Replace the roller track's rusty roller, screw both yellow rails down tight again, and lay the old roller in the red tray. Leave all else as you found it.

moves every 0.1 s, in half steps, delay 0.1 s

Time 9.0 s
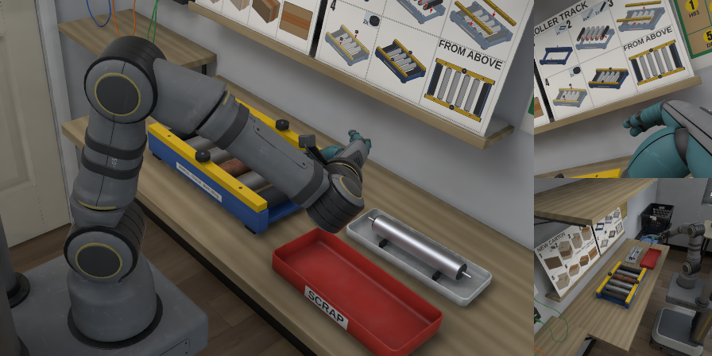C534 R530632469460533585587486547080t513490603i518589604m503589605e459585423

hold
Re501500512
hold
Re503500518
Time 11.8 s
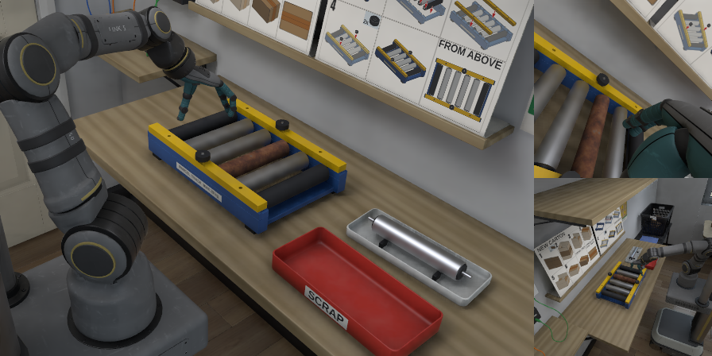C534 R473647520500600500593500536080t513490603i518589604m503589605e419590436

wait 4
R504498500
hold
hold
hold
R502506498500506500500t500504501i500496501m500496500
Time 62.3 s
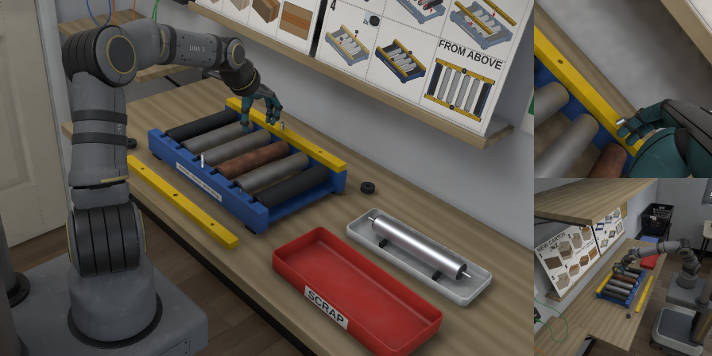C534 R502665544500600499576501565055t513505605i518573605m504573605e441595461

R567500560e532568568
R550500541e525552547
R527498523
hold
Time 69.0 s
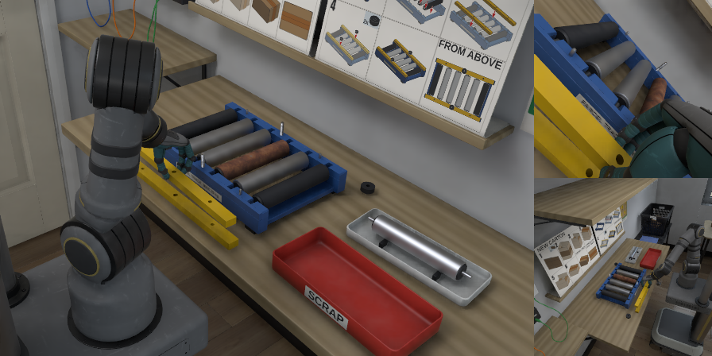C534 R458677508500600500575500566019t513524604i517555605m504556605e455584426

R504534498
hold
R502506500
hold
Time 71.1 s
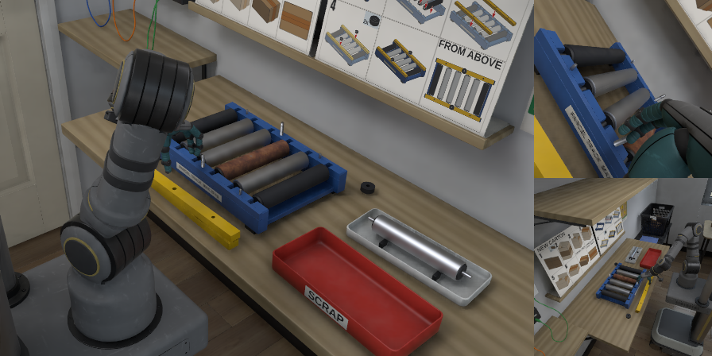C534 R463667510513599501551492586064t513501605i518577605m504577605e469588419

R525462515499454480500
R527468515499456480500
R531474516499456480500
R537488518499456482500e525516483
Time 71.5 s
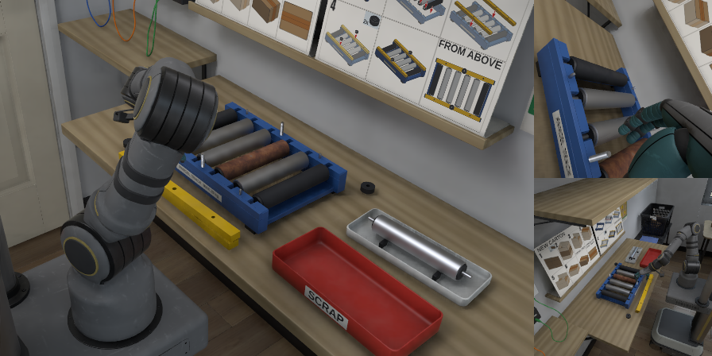C534 R468661513524597506525488596064t513500605i518577605m504577605e476592414

R541498522499454482500
R545506524499454480500
R545510526499454480500
R545510524499454480500
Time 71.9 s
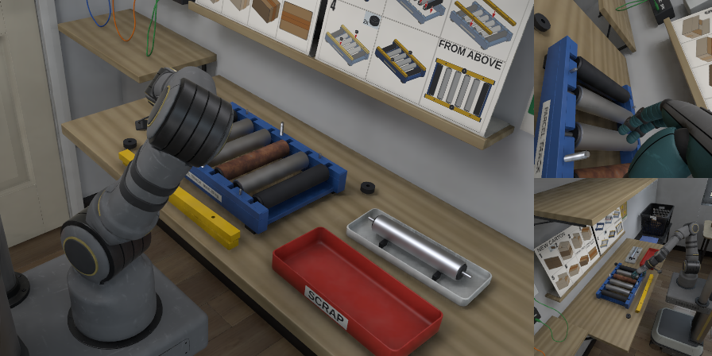C534 R474661517532594512500488599064t513500605i518577605m504577605e479593413

R545510524499454482500
R545510524499454480500
R547510524499456480500
R547510524499456480500
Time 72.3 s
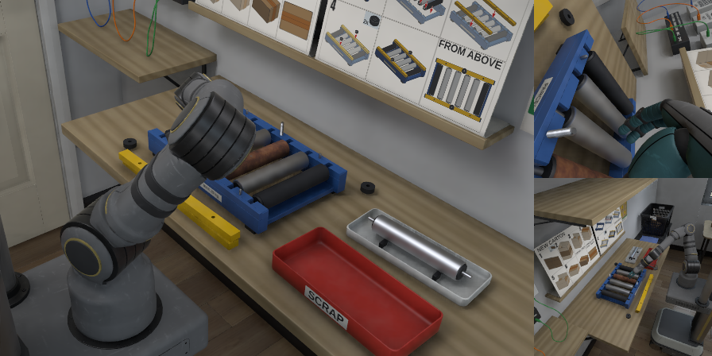C534 R482663521538590521472490595064t513500605i518577605m504577605e486598413

R545512524499454482500
R539516520499454482500
R531522516499458482500
R521524509499466484500
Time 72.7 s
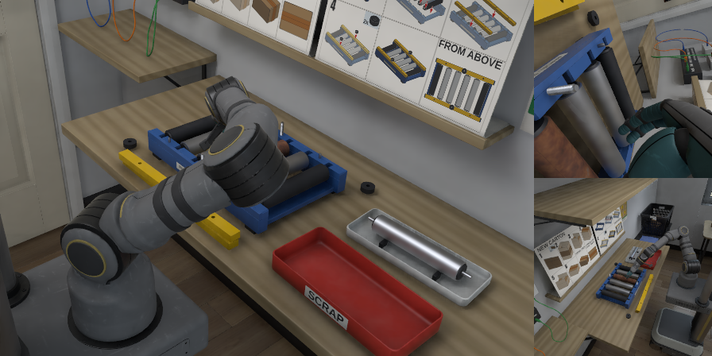C534 R490665525541586530447495584064t513500605i518577605m504577605e496608414

R508524504499474488500
R502516500500484492500
hold
hold
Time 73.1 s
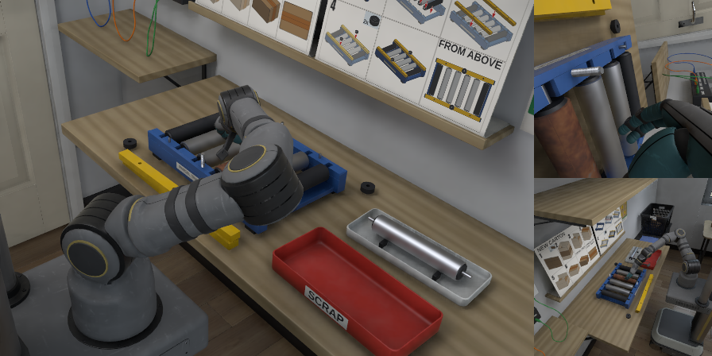C534 R491669526542583537434500575064t513500605i518577605m504577605e502616414

hold
R508508502
R514516501
R518520501
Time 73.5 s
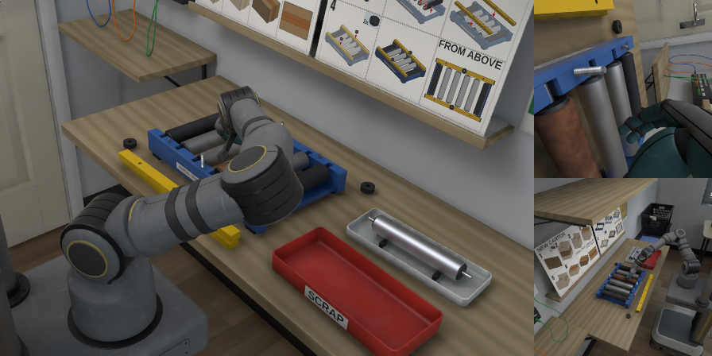C534 R492670527542583537434500575064t513500605i518577605m504577605e502617415

R516518501
R512512501
hold
hold
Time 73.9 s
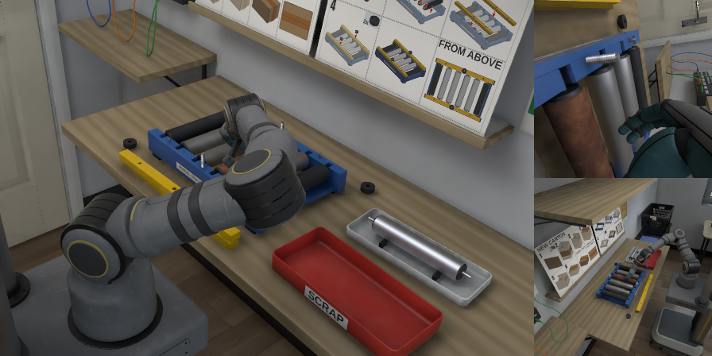C534 R495672527542583536434500575064t513500605i518577605m504577605e503618415

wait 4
R500498500
hold
hold
R506510504t500504500i500495500m500495500
R511520509500498500500
R515530513t500504500
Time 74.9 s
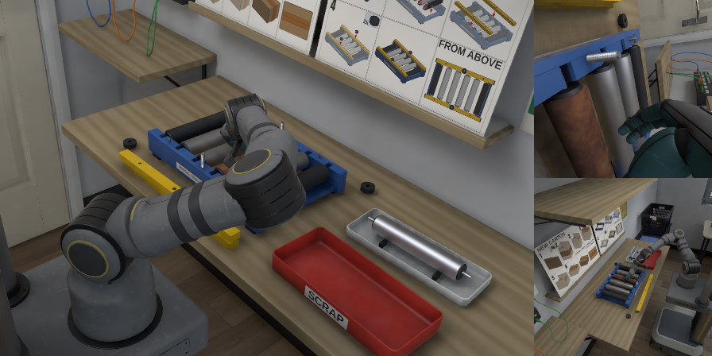C534 R495673527542583537434500576061t513502605i518575605m504575606e503618415

R515532513t500504500i500495500m500495500
R517532513t500504500i500495500m500495500e511518513
R515528511t500504500i500495500m500495500e511520513
R510518507t500504500i500495500m500495500
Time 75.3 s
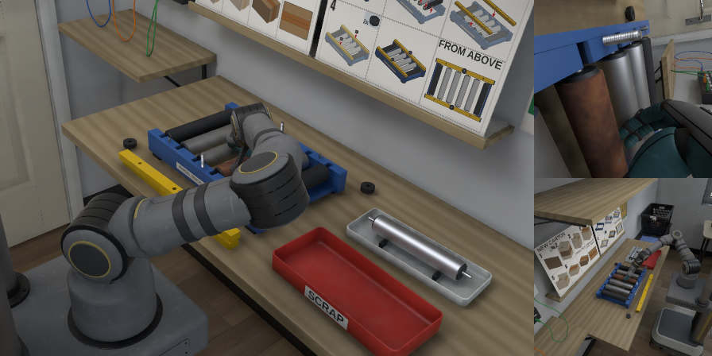C534 R498678529542583537434500575050t513506605i518569605m504569606e505620418

R504508504500502502500t500504500i500495500m500495500
Rt500504500i500495500m500495500
R502500500500500500500t500504500i500495500m500494500
Rt500504500i500499500m500499500
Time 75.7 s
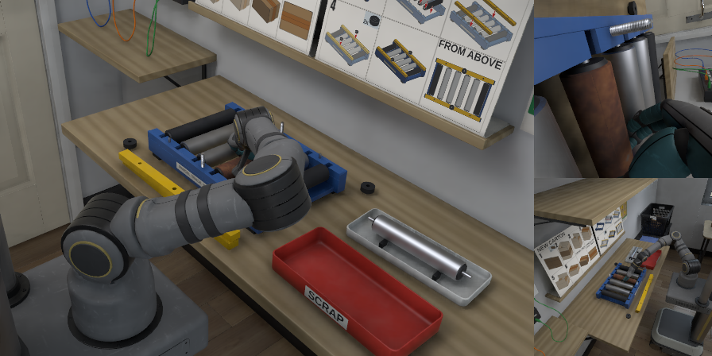C534 R498680530541583537434500575041t513511605i518564605m504564606e506622419

R502500500500500500500t500504500
Rt500505500i500501500
R502498500500500500500t500505500
Rt500505500
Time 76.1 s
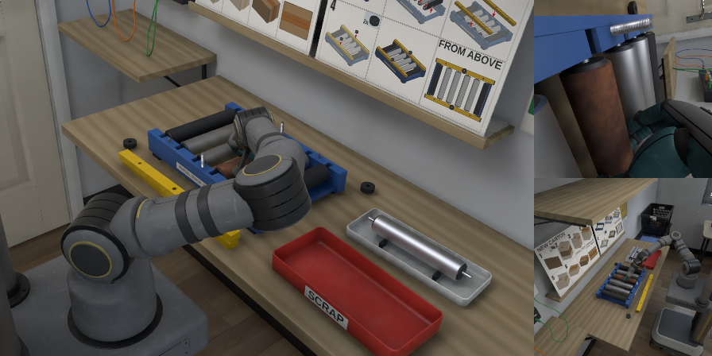C534 R498680530542583537434500575036t513516605i518564606m504564606e506622419

Ri500496499m500497499
R500500500t500511497i499491498m500494498
Rt501519495i499486497m500491498
Rt501521494i499485497
Rt501521494m500491498
R500496498
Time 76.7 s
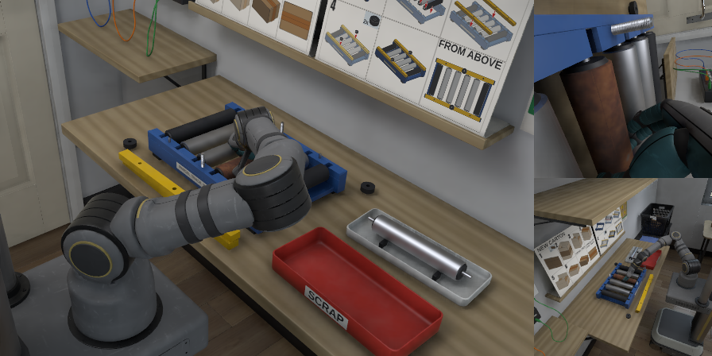C534 R498680530542583537434500575032t513518604i517562605m504563605e506622419

R500492498t502521494
R500484500
R500474500
R502460500
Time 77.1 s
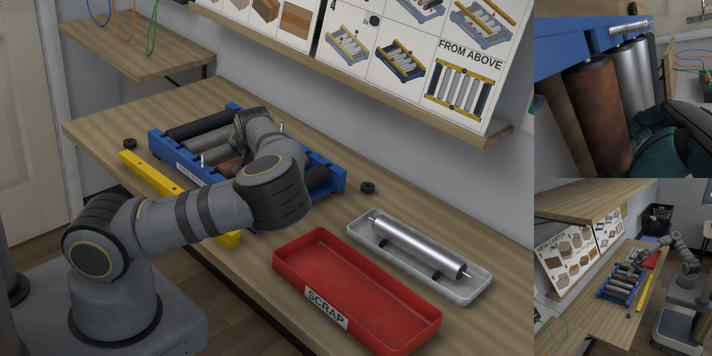C534 R498679530542583537434500575032t513518604i517562605m503563605e506622419

R502448498
R500444498
R500448500
R500464500
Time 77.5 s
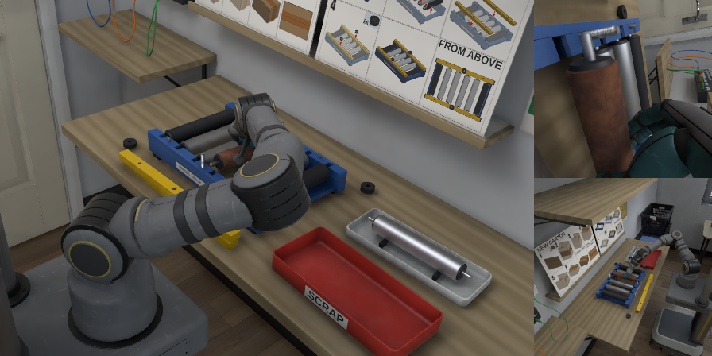C534 R498671530542583537434500575032t514518604i517563605m503562605e505620417

hold
hold
hold
R507480488500504500500
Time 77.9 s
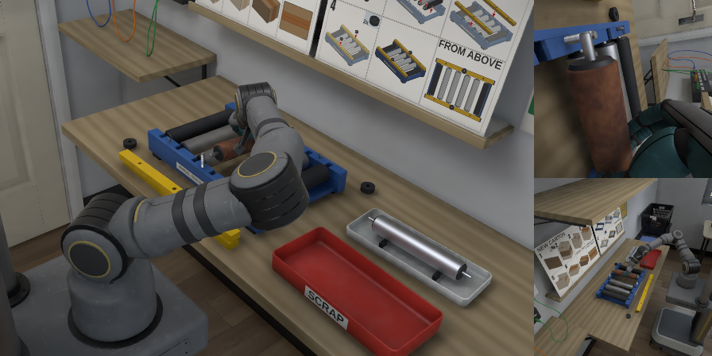C534 R498668530542583537434500575032t514518604i517563605m503562605e504620417

R515464473500510500500t500521494i500485497
R525454451500522500500e475472449
R533460434500534498500e461458436
R538474424500542498500
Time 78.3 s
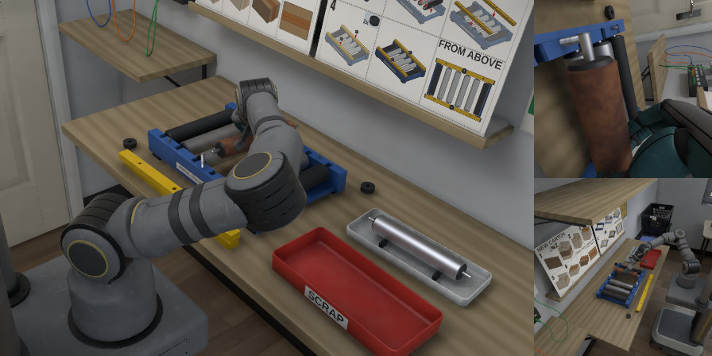C534 R501663526543583535438500578032t513518604i518562605m503562605e503618413

R538488420500546498500
R538496422500548500500
R538500422500550500500
R540498424500550498500
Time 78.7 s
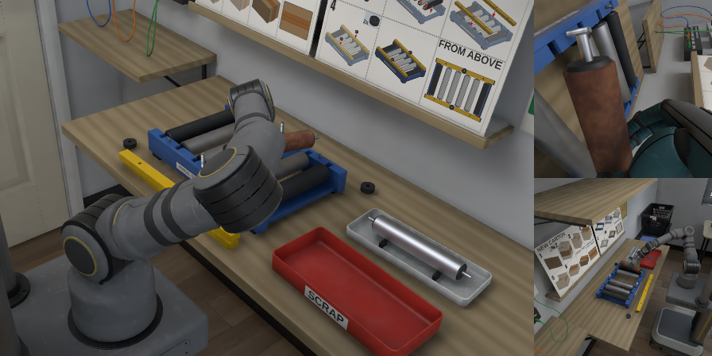C534 R507660513552583522460500592032t513518604i518562606m503562605e493609402

R540500424498550498500
R540498424498548498500
R540498424498548498500
R540498422500548498500e454486472
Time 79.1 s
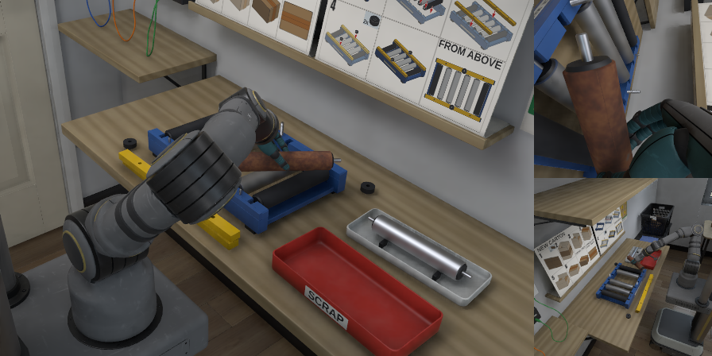C534 R514660499557582506489500599032t513518604i518562606m503562605e480601395

R540500424500550498500e459490476
R542500424500550498500e463492480
R542500424498550498500e463490486
R542498424498548498500e467490490
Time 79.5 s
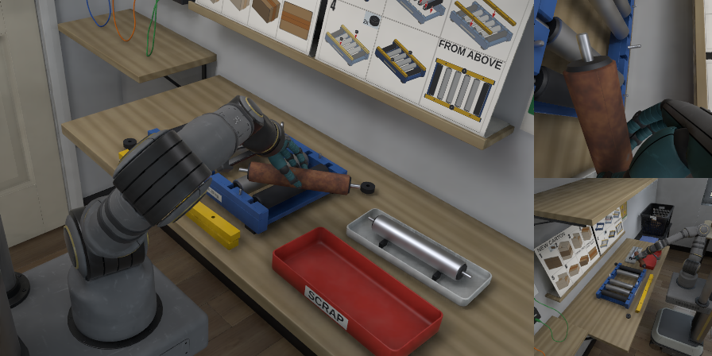C534 R522660483556582487522500598032t513518604i518562606m503562605e471599390

R542498424498548498500e470490494
R544502422500548498500e472490496
R546508415500548498500
R551522407500546498500
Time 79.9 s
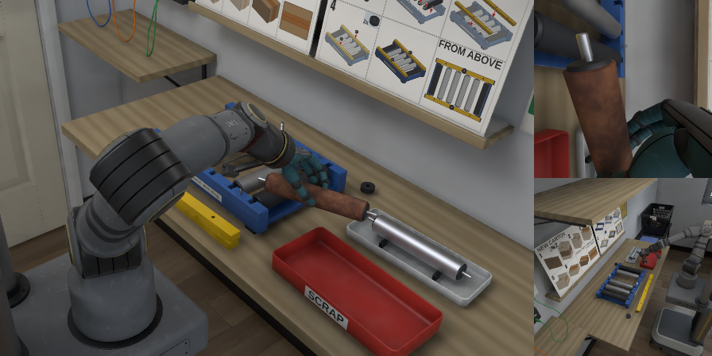C534 R528660471552581473545501589032t513518604i518562606m503562605e467598389

R555536399500544500500
R555550397498538500500
R551554401498534500500
R542546420498526498500
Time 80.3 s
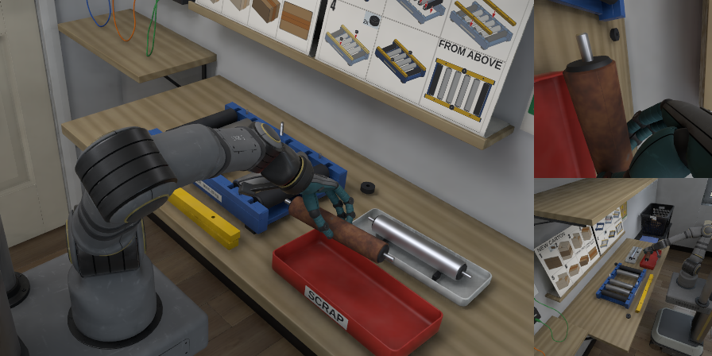C534 R537666454543581461567500574032t513518604i518562606m503562605e464597388

R531534440500520498500
R518518467e500498506
R509508485
hold
